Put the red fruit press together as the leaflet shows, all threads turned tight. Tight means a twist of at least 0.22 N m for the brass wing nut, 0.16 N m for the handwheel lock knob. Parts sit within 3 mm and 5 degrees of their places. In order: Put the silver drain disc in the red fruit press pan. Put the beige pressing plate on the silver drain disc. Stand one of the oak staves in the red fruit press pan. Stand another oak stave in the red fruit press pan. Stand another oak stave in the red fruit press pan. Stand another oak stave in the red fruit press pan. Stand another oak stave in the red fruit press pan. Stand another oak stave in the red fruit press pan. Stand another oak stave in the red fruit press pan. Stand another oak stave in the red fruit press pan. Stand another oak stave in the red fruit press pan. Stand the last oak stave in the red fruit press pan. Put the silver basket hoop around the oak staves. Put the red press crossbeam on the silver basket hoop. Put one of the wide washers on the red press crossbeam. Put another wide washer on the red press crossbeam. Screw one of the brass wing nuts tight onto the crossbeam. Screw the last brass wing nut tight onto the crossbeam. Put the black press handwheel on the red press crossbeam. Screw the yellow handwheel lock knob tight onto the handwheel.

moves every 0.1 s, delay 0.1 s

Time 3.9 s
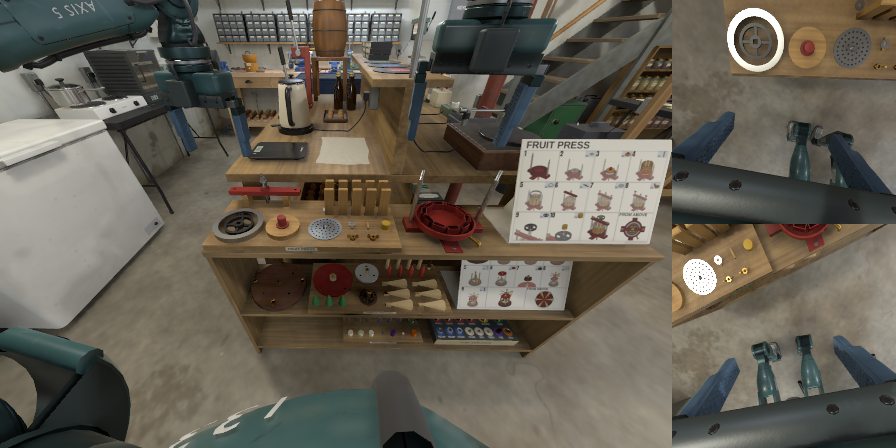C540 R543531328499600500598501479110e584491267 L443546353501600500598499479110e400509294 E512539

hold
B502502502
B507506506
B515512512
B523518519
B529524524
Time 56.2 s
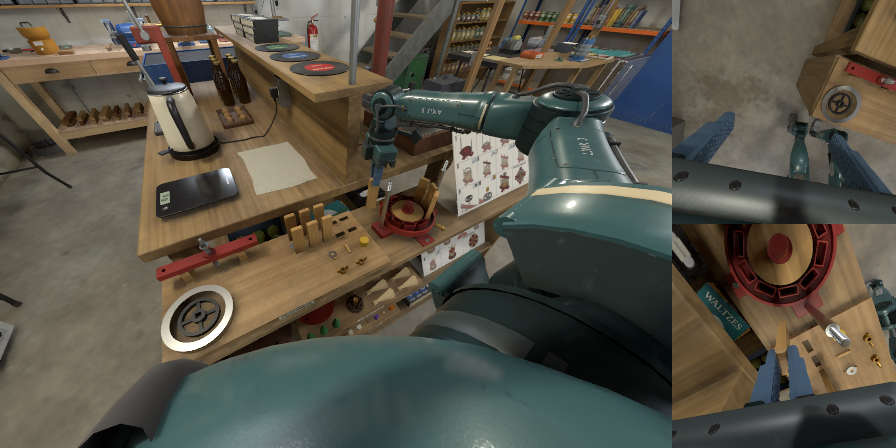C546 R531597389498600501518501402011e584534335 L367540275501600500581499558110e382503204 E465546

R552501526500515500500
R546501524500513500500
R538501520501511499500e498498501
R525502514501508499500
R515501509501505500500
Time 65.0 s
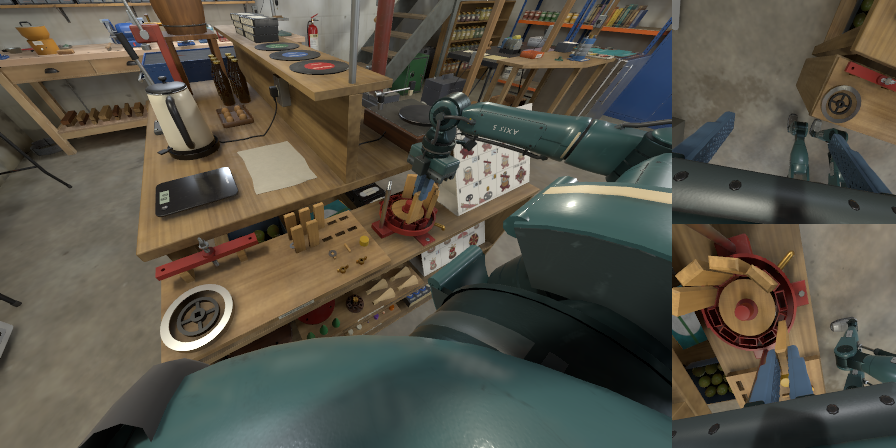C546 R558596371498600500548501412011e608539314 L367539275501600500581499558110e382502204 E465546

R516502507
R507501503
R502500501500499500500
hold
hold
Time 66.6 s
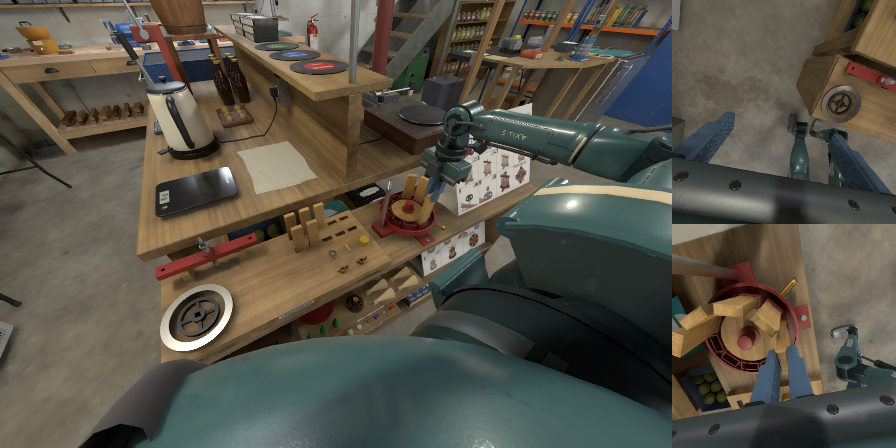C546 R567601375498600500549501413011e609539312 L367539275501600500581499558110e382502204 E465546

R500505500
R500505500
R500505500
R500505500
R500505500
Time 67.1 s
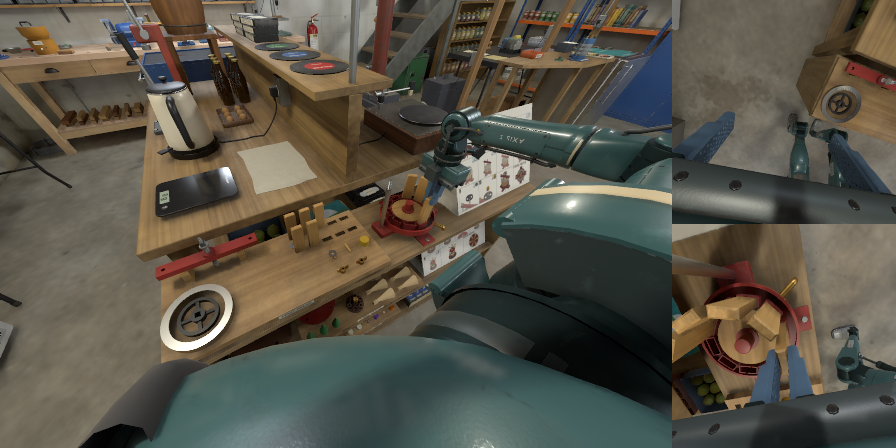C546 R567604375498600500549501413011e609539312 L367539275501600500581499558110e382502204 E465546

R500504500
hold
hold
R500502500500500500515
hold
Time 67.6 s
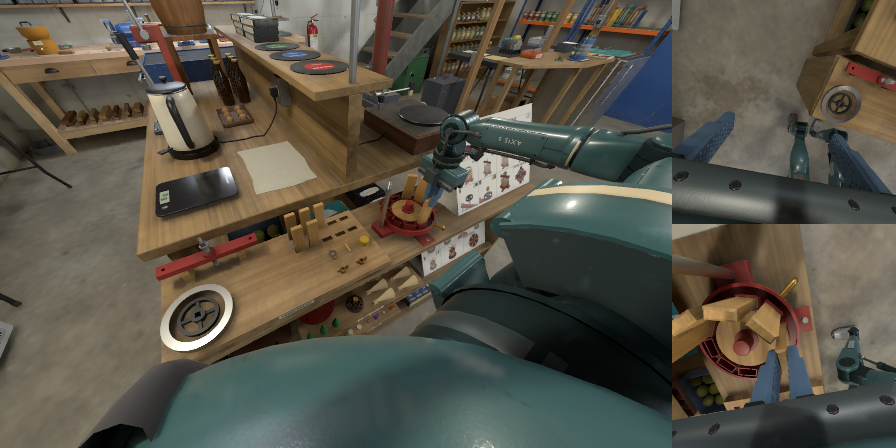C546 R567605375498600500549501413011e609539313 L367539275501600500581499558110e382502204 E465546

hold
hold
R497492498
R492479496
R481466493
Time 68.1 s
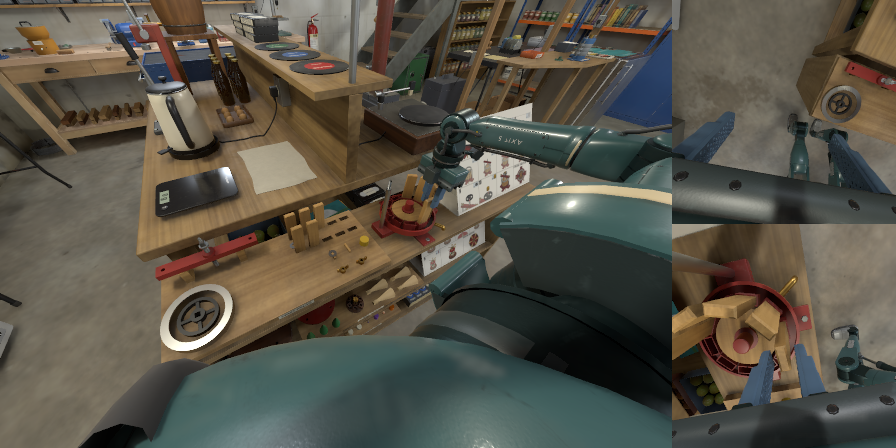C546 R566603374498600500549501413026e609539312 L367539275501600500581499558110e382502204 E465546

R468455491
R455455492
R444465494
R438478497e470485534 Le500500500
R436490500500501500500e463482535
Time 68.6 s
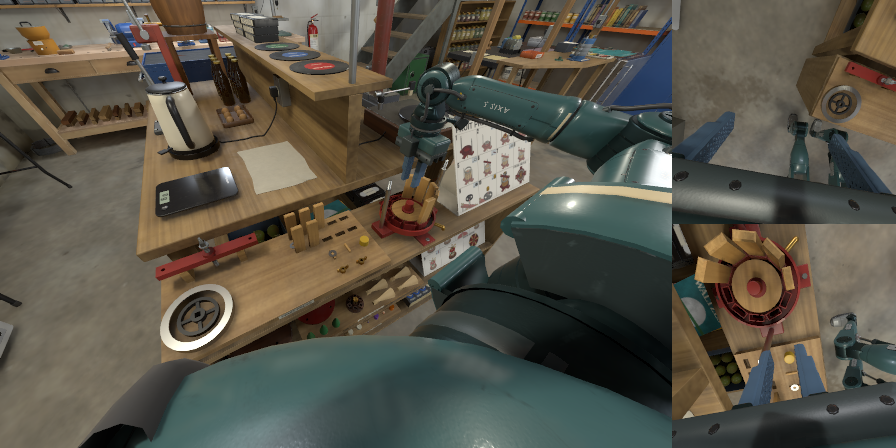C546 R543583370498600500549501413026e603536320 L367539275501600500581499558110e382502204 E465546

R436501504
R436513505
R437520507
R437524508
R441528508
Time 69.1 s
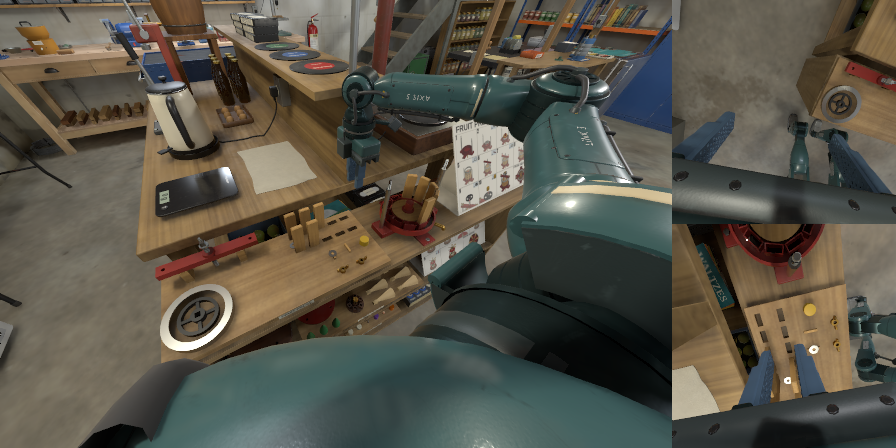C546 R509585370499600500547500412026e579527334 L367537274500600500582499557110e381500203 E465546

R449531508
R462531506e462508510
R476529504e473507506
R488521503e485506503
R496510502e495504501
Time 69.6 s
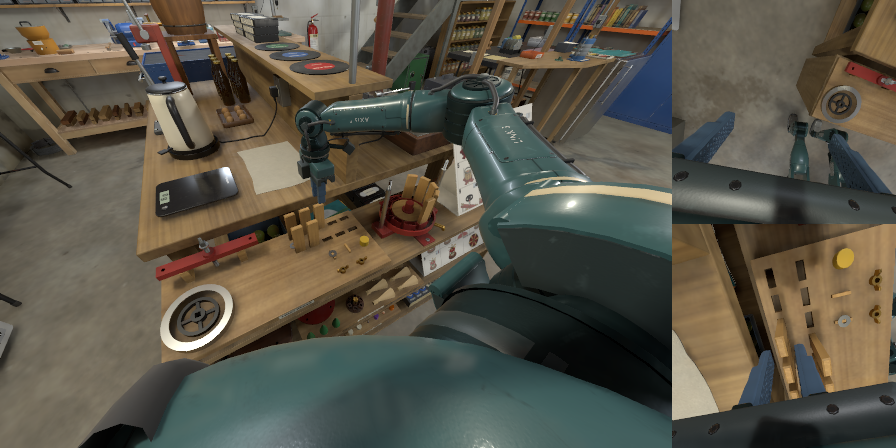C546 R487602375499600500548500412026e556533346 L367539275501600500581499558110e382502204 E465546

Re501503500
hold
hold
hold
R500508501
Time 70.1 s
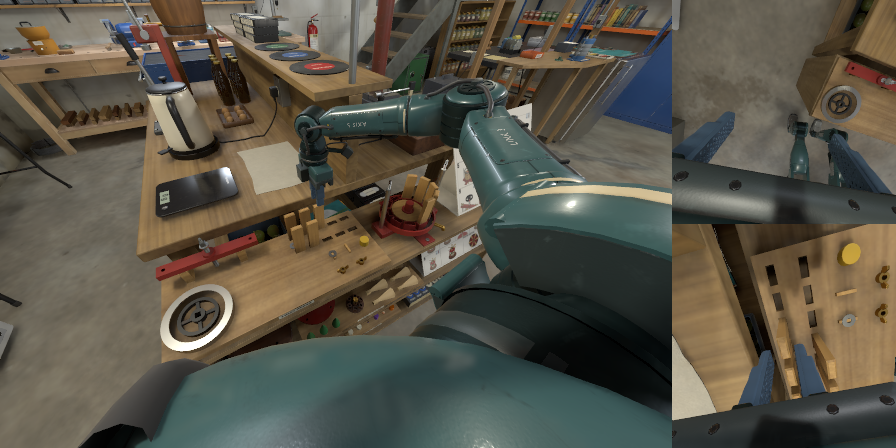C546 R486604375499600500548501412026e554534346 L367539275501600500581499558110e382502204 E465546

R500516501
R500519500
R500516500
R501509500
R500503500500501500474
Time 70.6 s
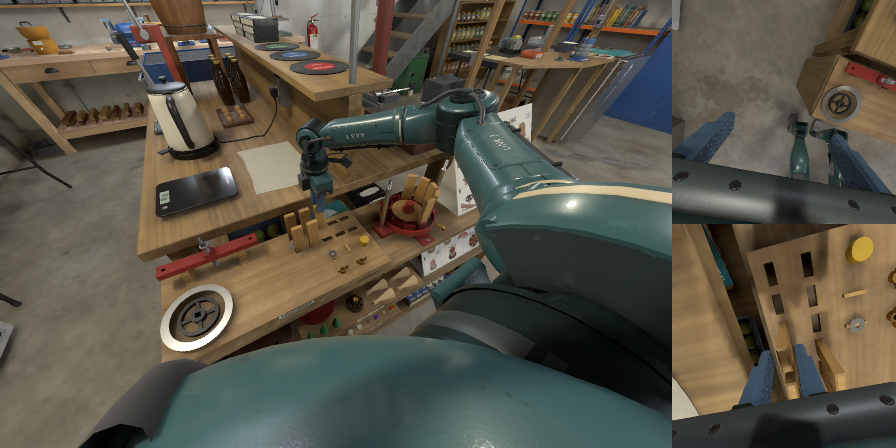C546 R486611376499600500548501412026e553537346 L367539275501600500581499558110e382503204 E465546

hold
R500500500
hold
hold
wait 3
R500491500
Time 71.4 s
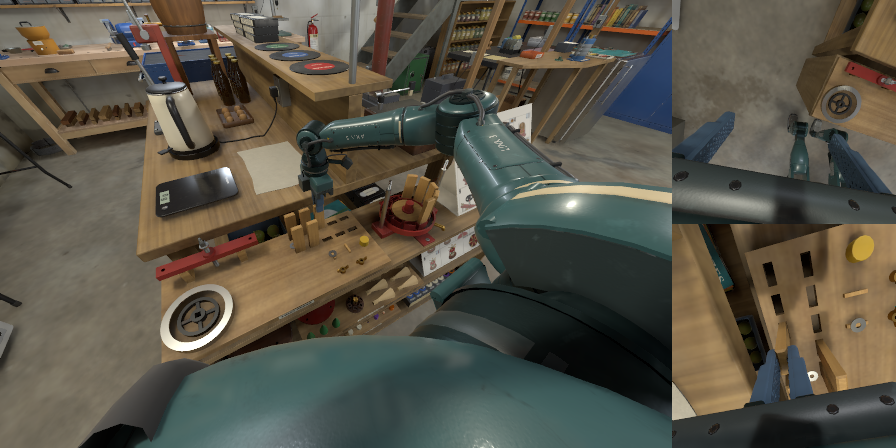C546 R486611376499600500547501412011e553538346 L367539275501600500581499558110e382502204 E465546

R500482500
R501478500
R505479500
R514481502
R524485504
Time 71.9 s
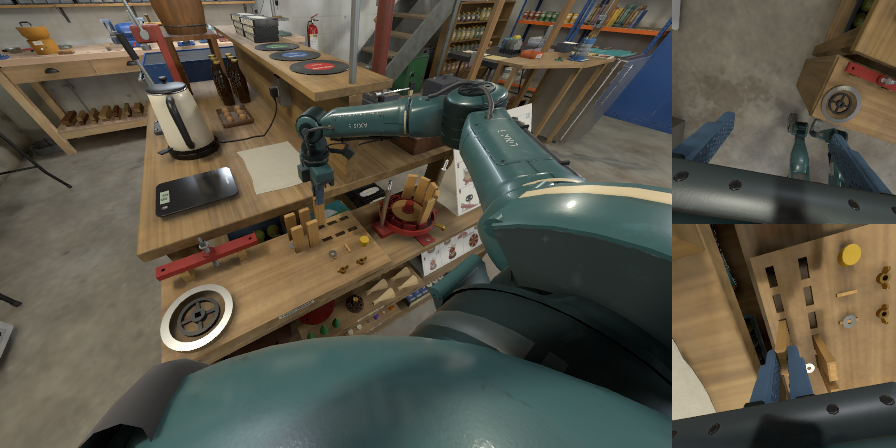C546 R487603376499600500547501412011e556534346 L367539275501600500581499558110e382503204 E465546

R538489507
R549492510
R555494514500499500500
R557495517
R557497521e531499485
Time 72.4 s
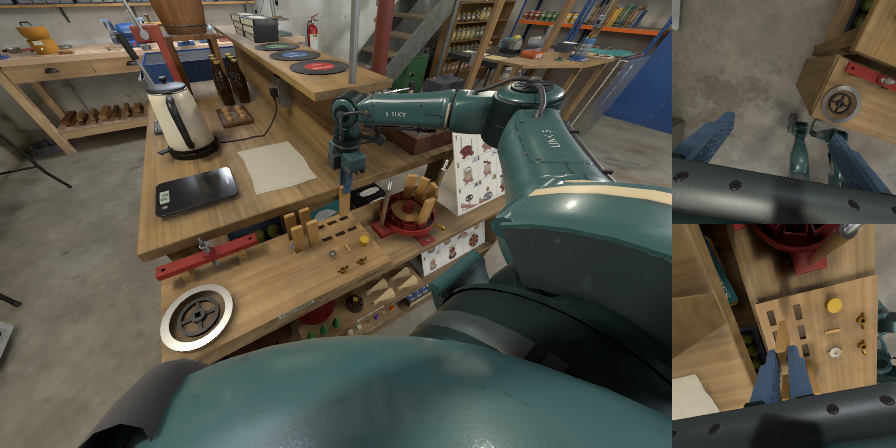C546 R509597380498600501548501412011e573533341 L367539275501600500581499558110e382503204 E465546

R556498524
R554499527
R552500529
R545501527
R536502524
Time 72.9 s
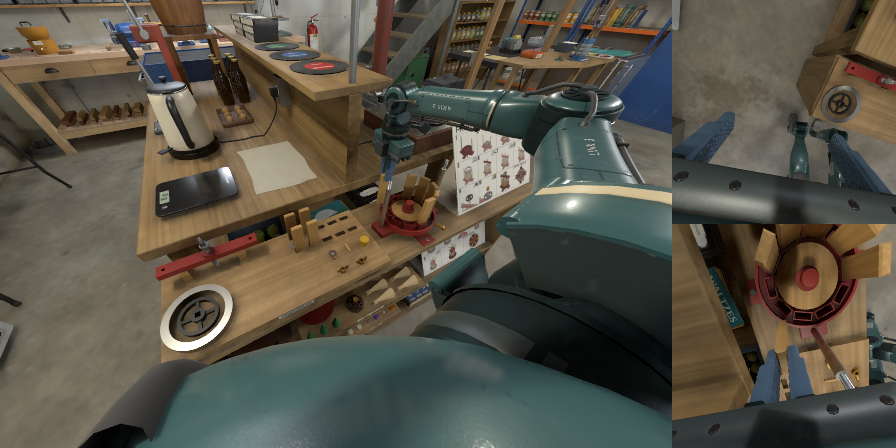C546 R539596394498600500548501412011e586534335 L367539275501600500581499558110e382502204 E465546

R524502517
R514502511
R506501505
hold
hold
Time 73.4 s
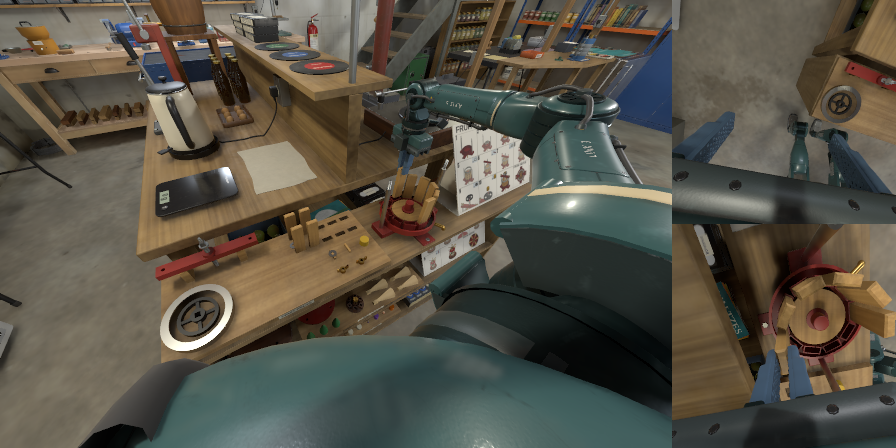C546 R551597403498600501548502412011e585535335 L367539275501600500581499558110e382502204 E465546

hold
R500500500
R500501500
R500503501
R500504501
R500505500
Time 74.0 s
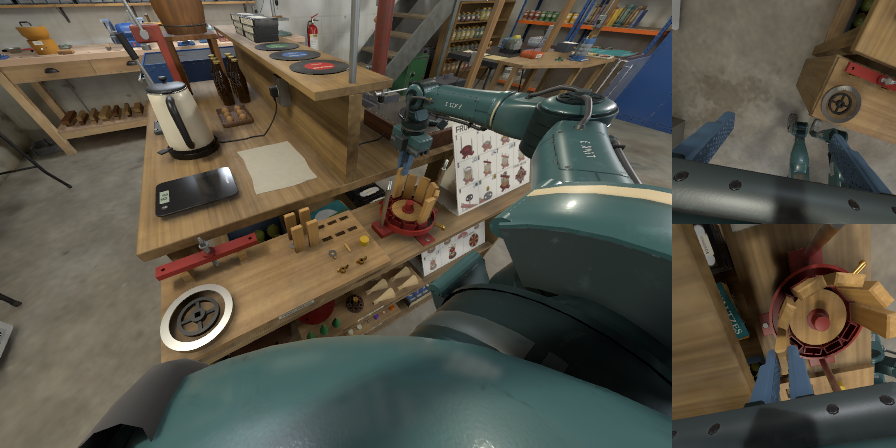C546 R551598403498600501548502412011e585535335 L367539275501600500581499558110e382502204 E465546

R500505499
R500505499
R500505500
R500506500
R499506500
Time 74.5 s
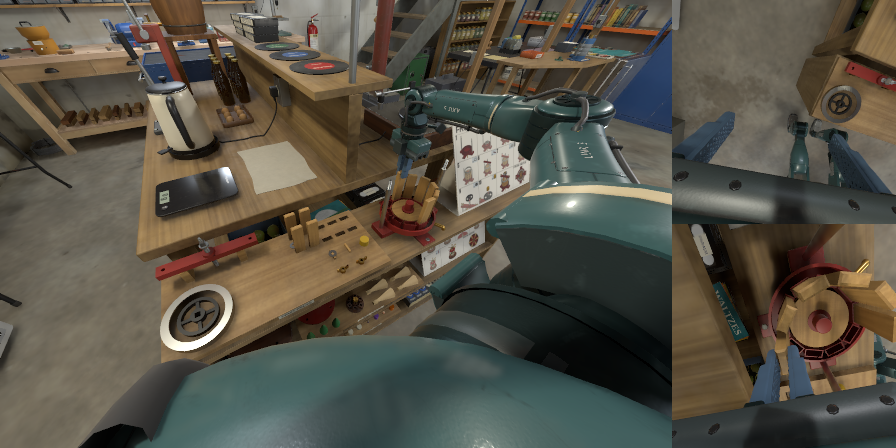C546 R551600403498600501548502412011e585536335 L367539275501600500581499558110e382502204 E465546

R499505500
R500505500
R500505500
R500505500
R500505500
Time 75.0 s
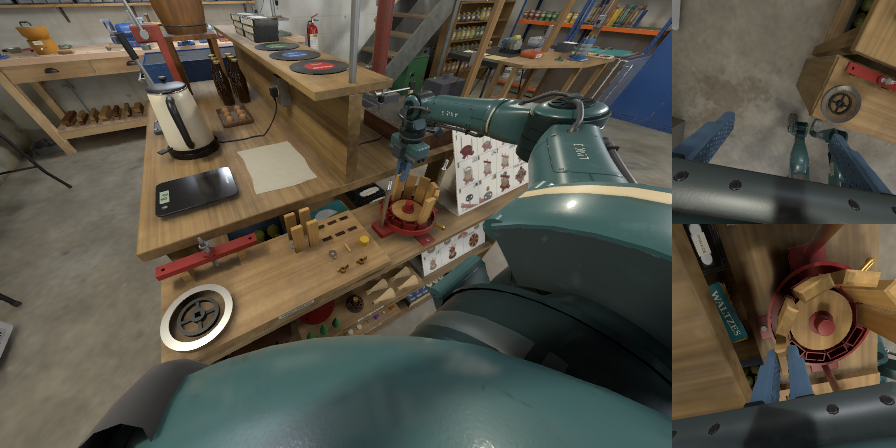C546 R551603403498600501548502412011e584537335 L367539275501600500581499558110e382502204 E465546

R500505500
R500504500
hold
hold
R500501500500499500515
hold
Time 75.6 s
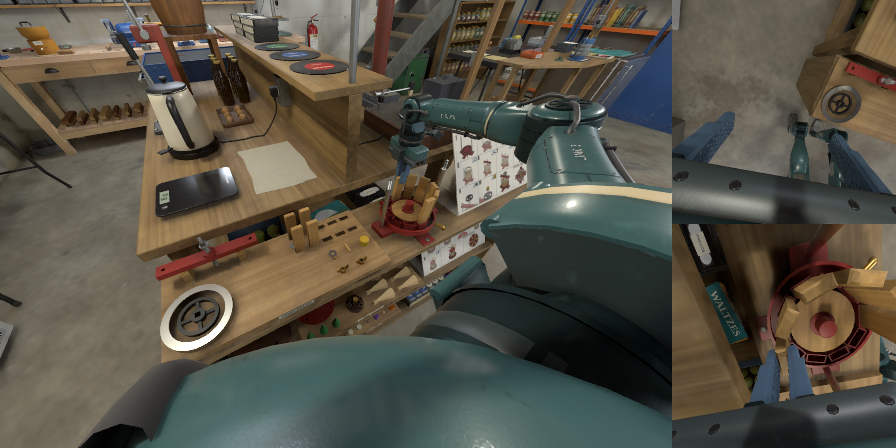C546 R551605403498600501548502412011e584537336 L367539275501600500581499558110e382502204 E465546

R500501500500500500500
hold
R497493498
R492480495
R483472490e503489497
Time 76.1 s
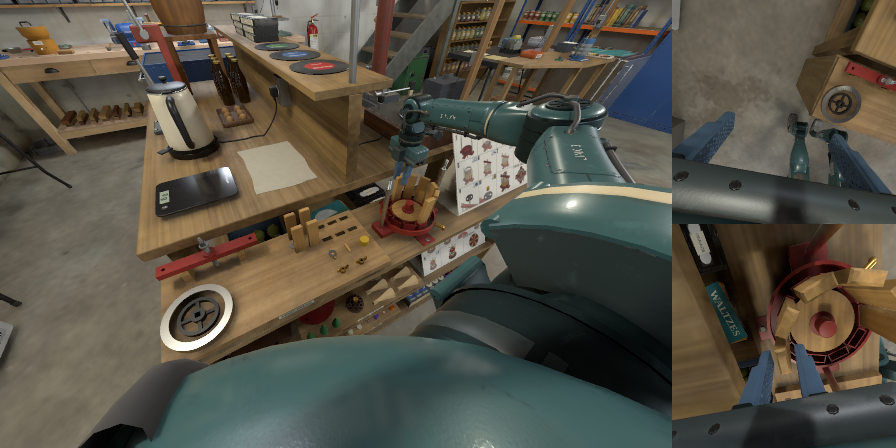C546 R550604402498600501548502413026e584537335 L367539275501600500581499558110e382502204 E465546

R473474482e502490499
R462481475e500494500
R453490470e495496503
R448497467e488495507
R446502466
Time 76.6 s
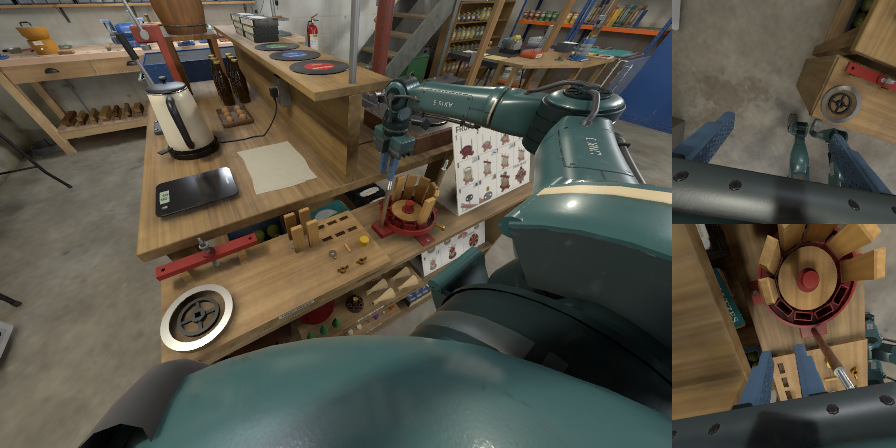C546 R534593391498600501548502413026e585533335 L367539275501600500581499558110e382502204 E465546

R446506465
R446509465
R447511466
R447512466499501500500
R451512468e464500512
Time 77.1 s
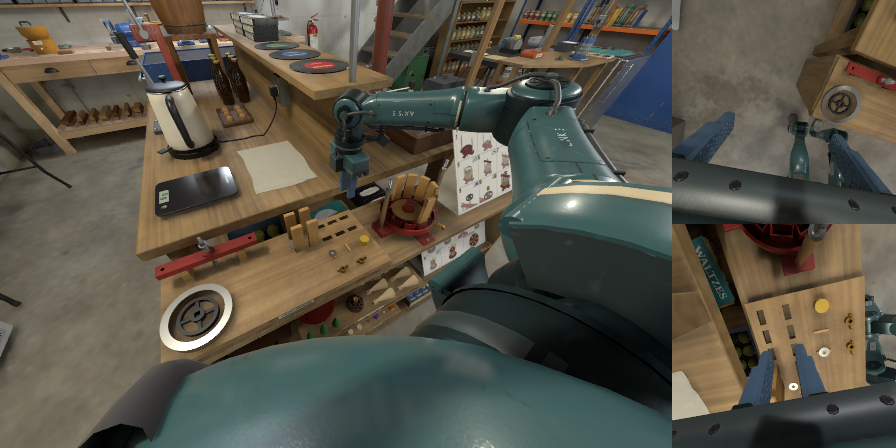C546 R505594369499600501547501412026e573530337 L367537274501600500582499557110e381500203 E465546

R457512472e468500509
R468511480e475502506
R480510487e481503504
R489506493
hold
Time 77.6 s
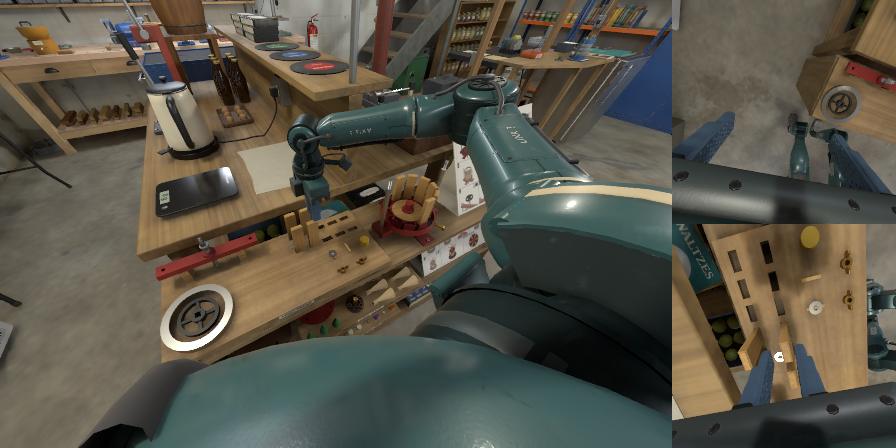C546 R484603359500600500548500412026e557533345 L367539275501600500581499558110e382502204 E465546

R500501500
hold
hold
R500508500
R500516500
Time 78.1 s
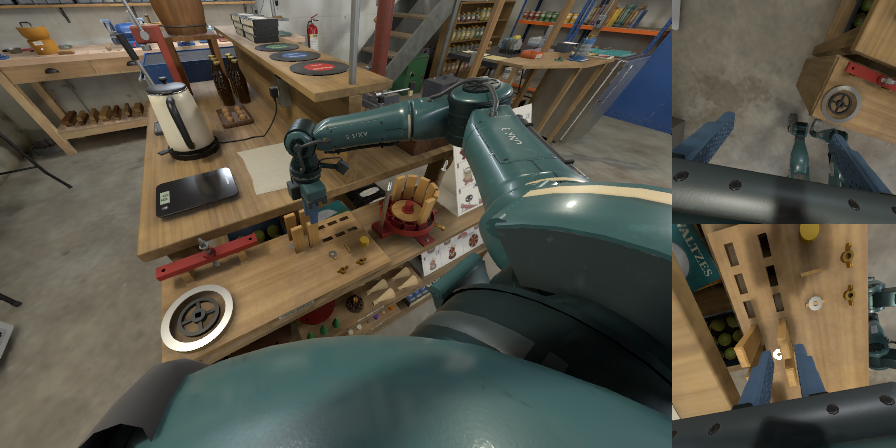C546 R483604358499600500548500412026e556534345 L367540275501600500581499558110e382503204 E465546

R500519501
R500516501
R500509500
R500503499500500500474
hold
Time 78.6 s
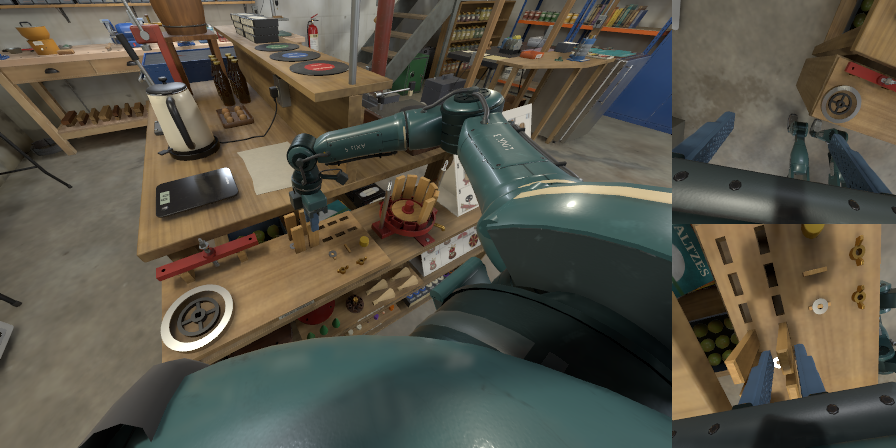C546 R483612358499600500548500412026e555537346 L367540275501600500581499558110e382503204 E465546

hold
hold
hold
hold
R500487500
R501474500
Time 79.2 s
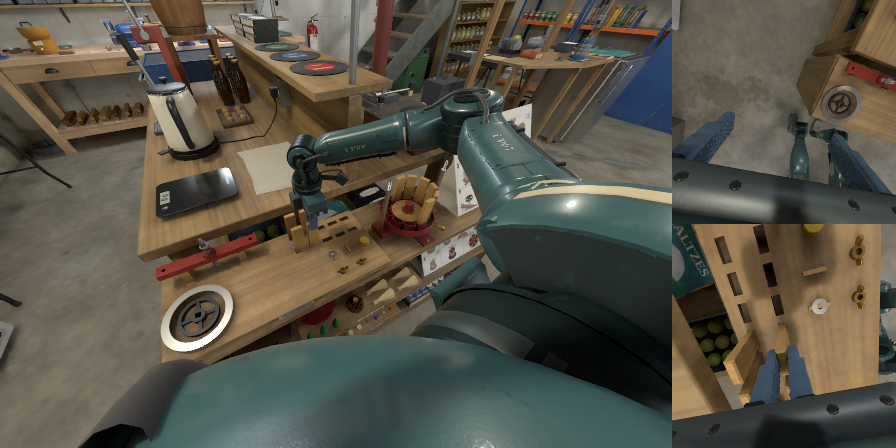C546 R483612358499600500548500412011e555537346 L367540275501600500581499558110e382503204 E465546

R506471500500501500500
R513475500500503500500
R525480499500506500500
R537486499500509500500
R548490501500511500500
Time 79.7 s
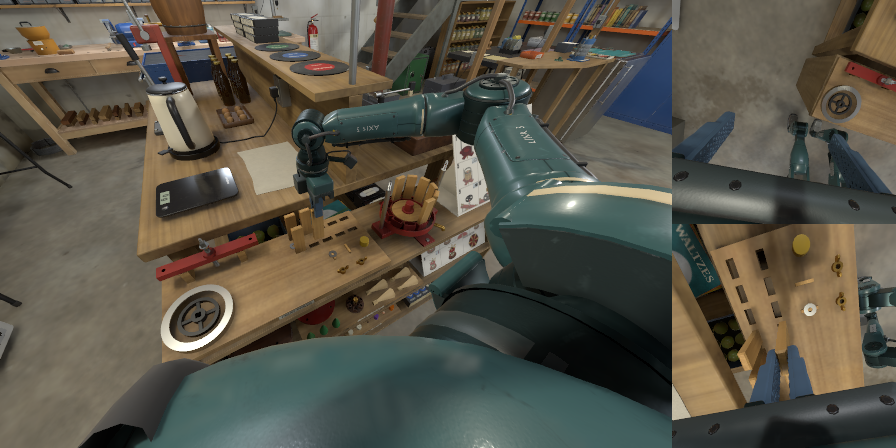C546 R489599358499600500543501410011e563532344 L367540275501600500581499558110e382503204 E465546

R556493503499513500500
R559496505499514500500
R560498508500514499500
R559500511500514499500
R558501513500514499500
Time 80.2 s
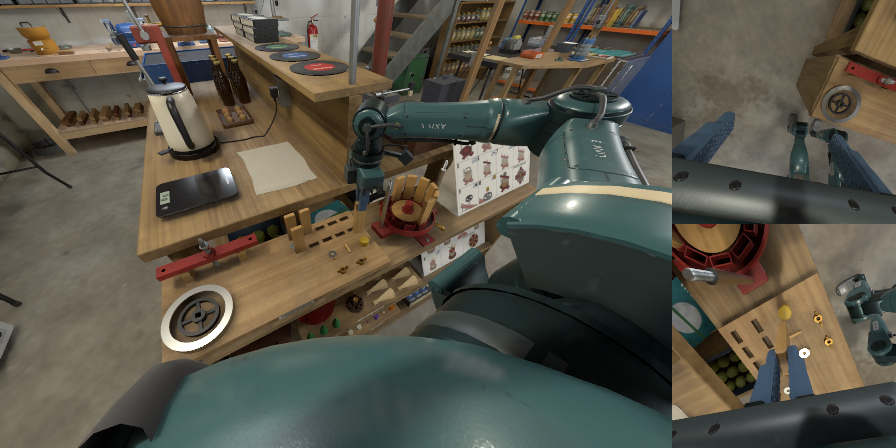C546 R519595360498600500520501402011e589534332 L367540275501600500581499558110e382503204 E465546

R557502516500514500500
R555503518500513500500
R548504517500512499500
R539503516500510499500
R527502512500507500500
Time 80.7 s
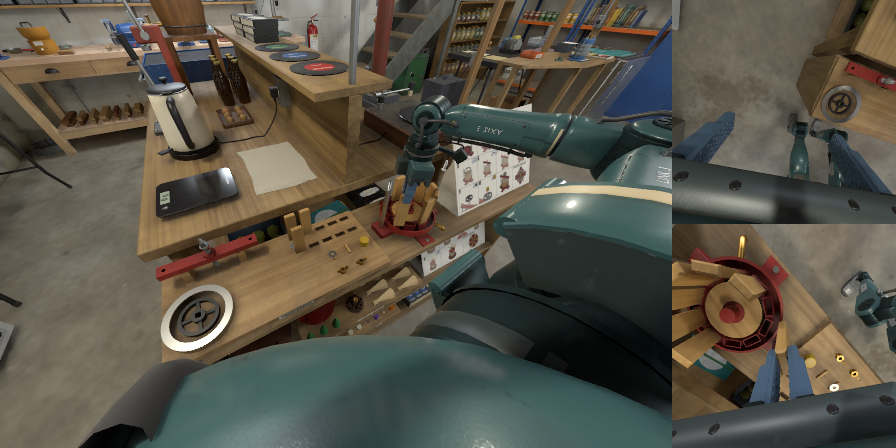C546 R549597369498600500495500400011e605538318 L367540275501600500581499558110e382503204 E465546

R516502507500504500500
R507501503
hold
R500500500
hold
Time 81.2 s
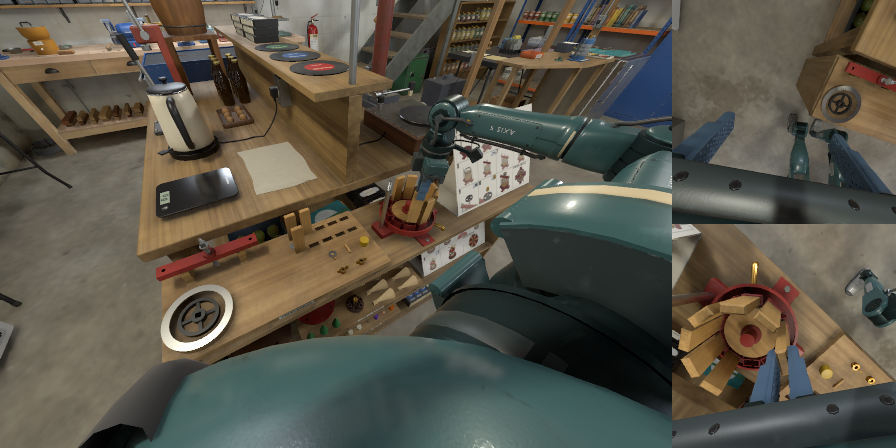C546 R557597373498600500488500401011e607538315 L367540275501600500581499558110e382503204 E465546

hold
R500501500
R500503501
R500504501
R499505500
R499505500
R500505500
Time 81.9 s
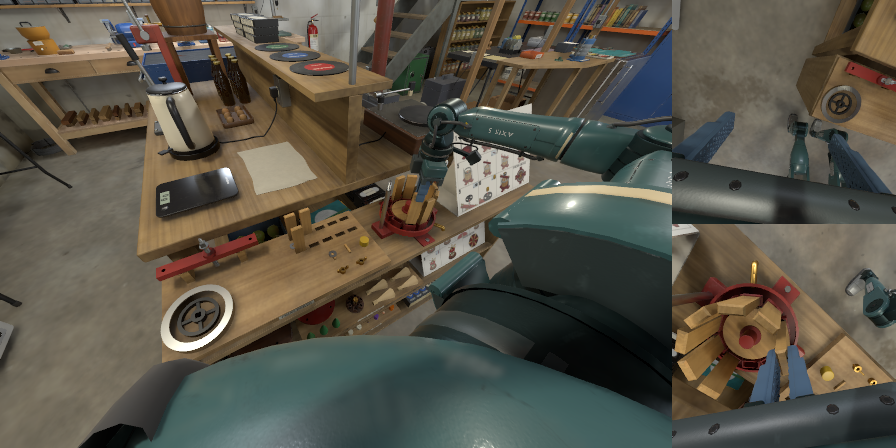C546 R557600373498600500488500401011e606538316 L367540275501600500581499558110e382503204 E465546

R500506500
R500506500
R500505500
R500505500
R500505500
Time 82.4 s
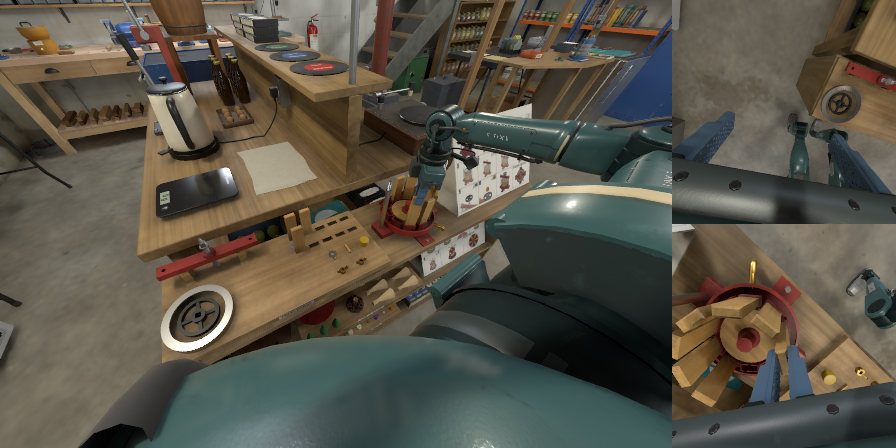C546 R557602373498600500488500401011e606538316 L367540275501600500581499558110e382503204 E465546

R500505500
R500505500
R500506500
R500505500
R500504500
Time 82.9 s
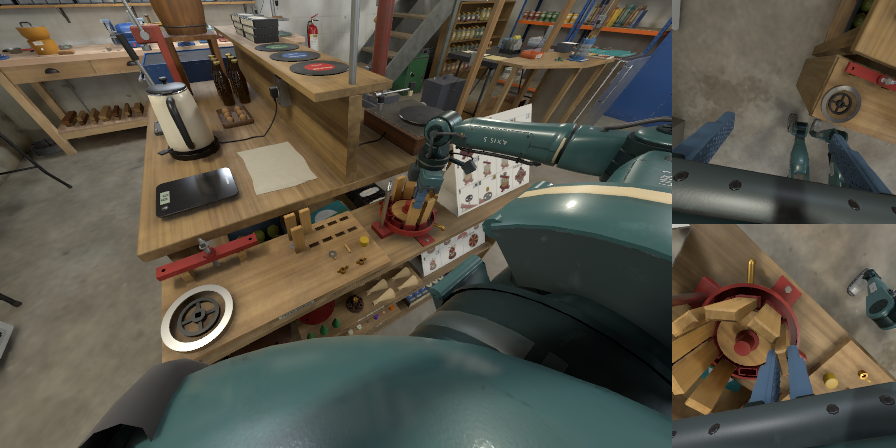C546 R557606373498600500488500401011e606538316 L367540275501600500581499558110e382503204 E465546

hold
hold
hold
R500500500
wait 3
R500500500500500500515
hold
hold
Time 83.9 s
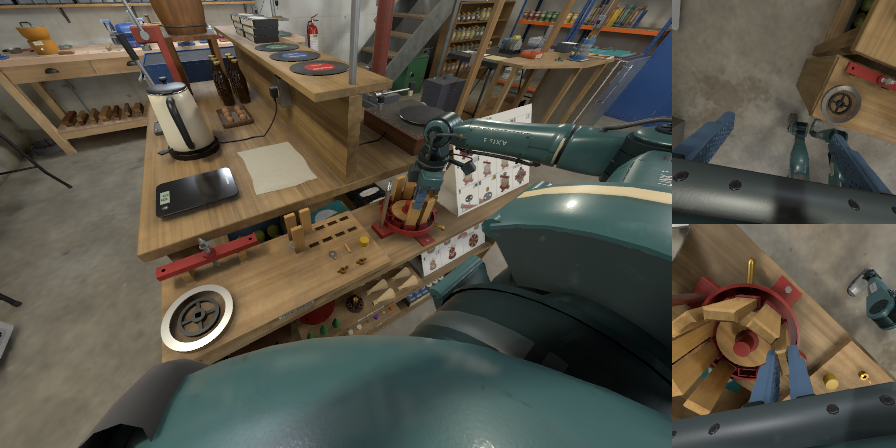C546 R557606373499600500488500401016e606538316 L367540275501600500581499558110e382503204 E465546

hold
R499496500
R498486499
R494478497500499500500
R485477492500497500500
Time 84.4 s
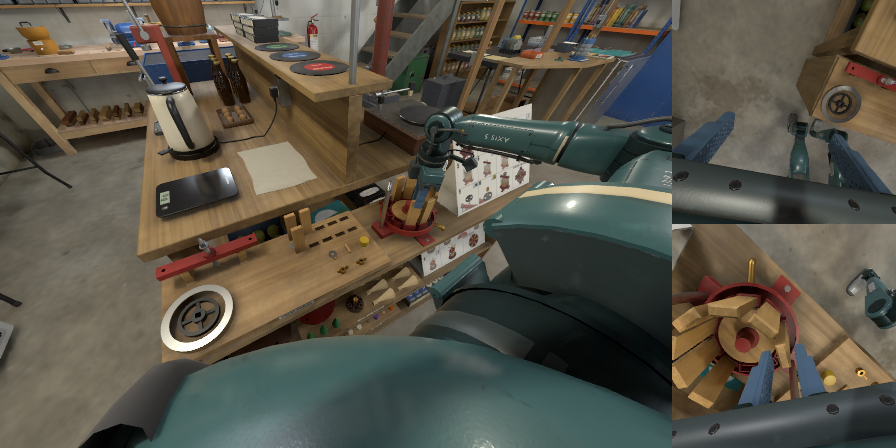C546 R556602373498600500488500401026e606538316 L367540275501600500581499558110e382503204 E465546

R473482488500494499500
R461488485500491499500
R452494483500489500500
R445498484500488501500
R442502487500487500500
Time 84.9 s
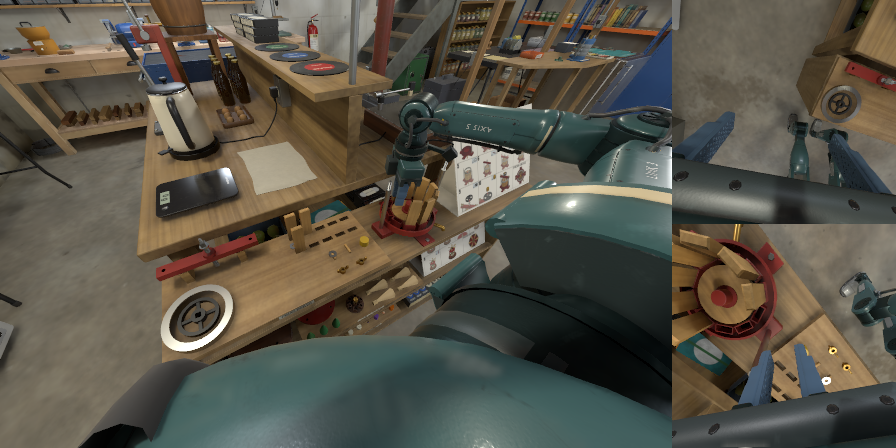C546 R537595365499600501504501400026e601537322 L367540275501600500581499558110e382503204 E465546

R440505492500487500500e460495532
R439507496500487501500e454496532
R440508501500487501500e451498529
R441510506500487500500e447501526
R441511511500487500500e443502522
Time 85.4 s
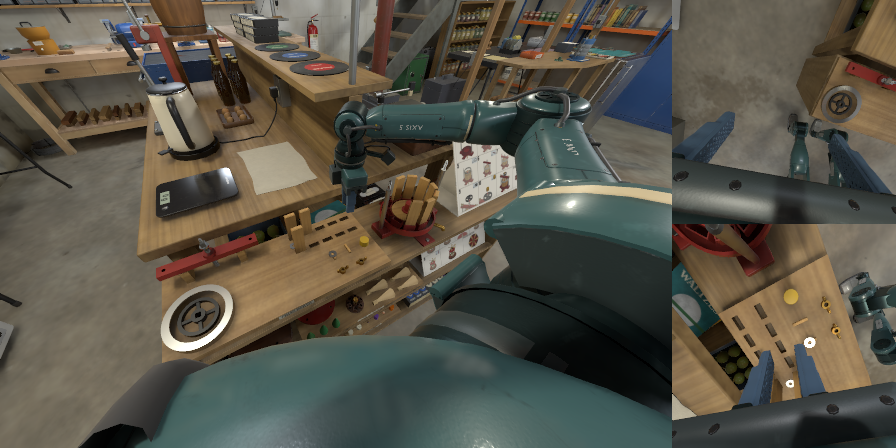C546 R504598362499600500528501404026e579536338 L367540275501600500581499558110e382503204 E465546

R444511514500488501500e446503516
R453510515500490501500
R464508514500492500500
R476507510500494501500
R487505506501497501500
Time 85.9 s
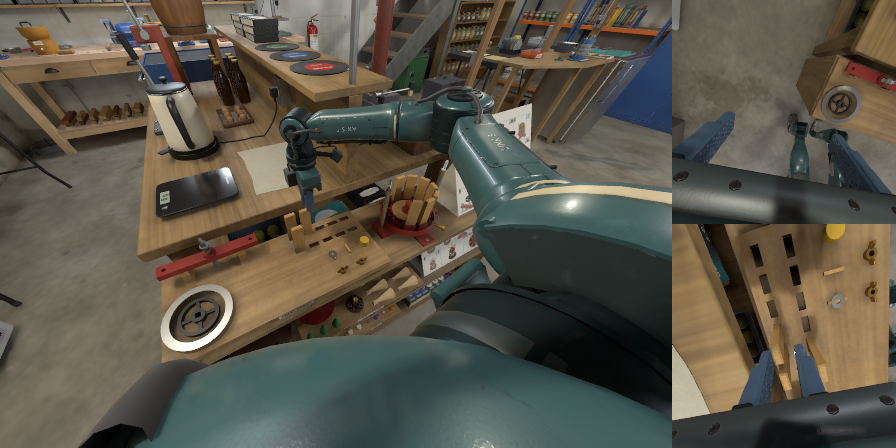C546 R478603369499600499546500411026e551537346 L367540275501600500581499558110e382503204 E465546

R496503503
hold
hold
hold
R500508500
R500516501
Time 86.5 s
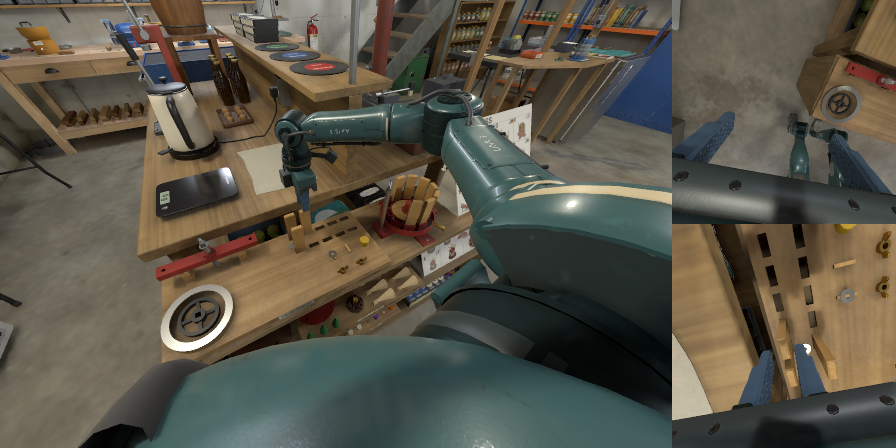C546 R476604370499600500547501412026e548538346 L367540275501600500581499558110e382503204 E465546

R500518501
R500516500
R500510499
R500503500500500500474
hold
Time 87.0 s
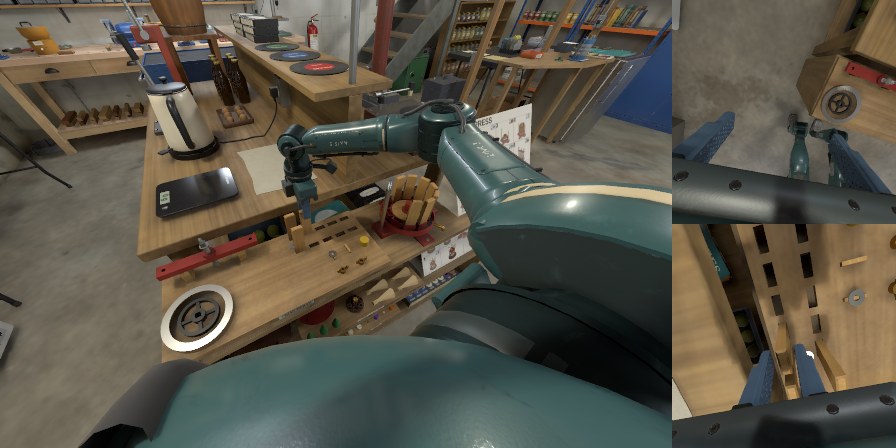C546 R476612370499600500547501412026e547542346 L367540275501600500581499558110e382503204 E465546

hold
hold
hold
hold
R500487500
R501474500
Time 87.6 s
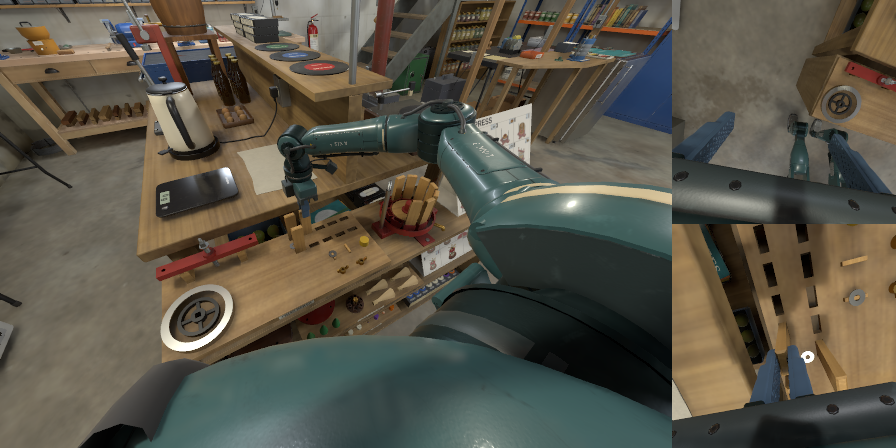C546 R476612370499600500548501412011e547542346 L367540275501600500581499558110e382503204 E465546

R505471500500498500500
R512475501499496500500
R524480503500494500500
R535485505500492500500
R546490508500489500500
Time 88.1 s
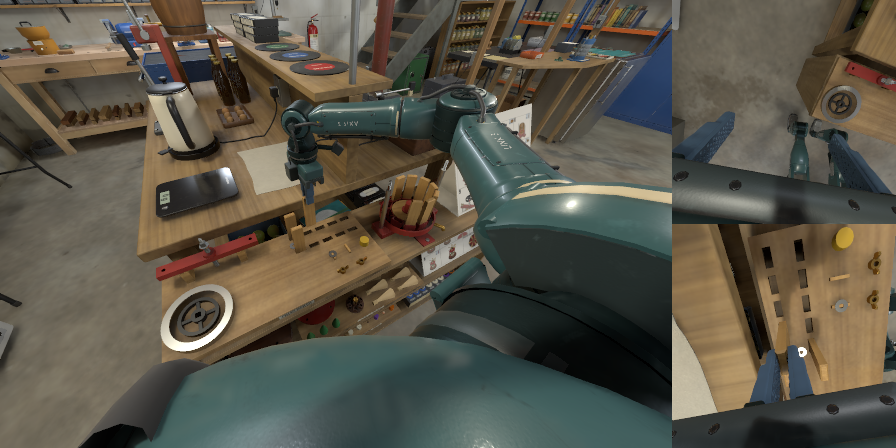C546 R482599371499600500552501415011e554536346 L367540275501600500581499558110e382503204 E465546

R553493511499486500500
R555496514500486499500e540495487
R555498516500486499500
R554500519500486500500
R554501522500486500500
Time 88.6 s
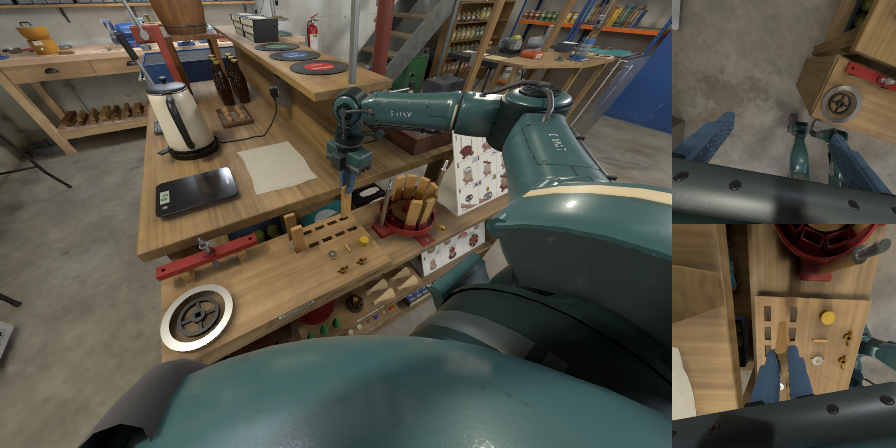C546 R510595377499600500571501430011e576535340 L367540275501600500581499558110e382503204 E465546

R552503524500485499500
R549503525500485499500
R543503524500488500500
R535503521500490500500
R523503516501492500500
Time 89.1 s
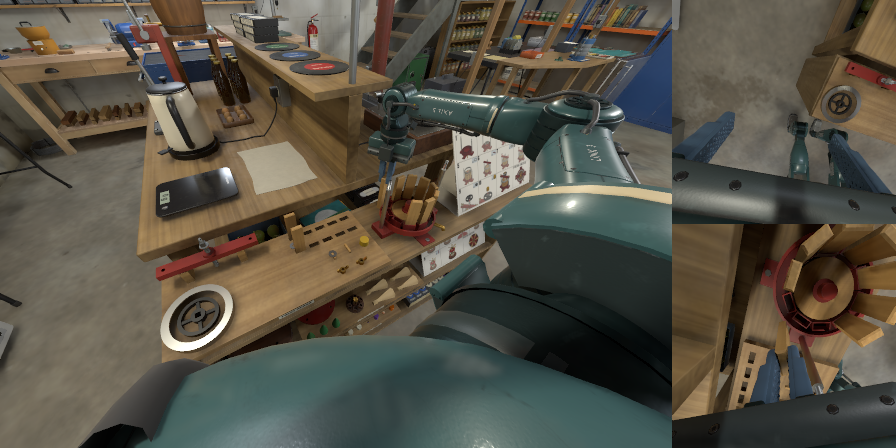C546 R537596391498600500587501451011e587536334 L367540275501600500581499558110e382503204 E465546

R514502510501495499500
R507501505
hold
hold
hold
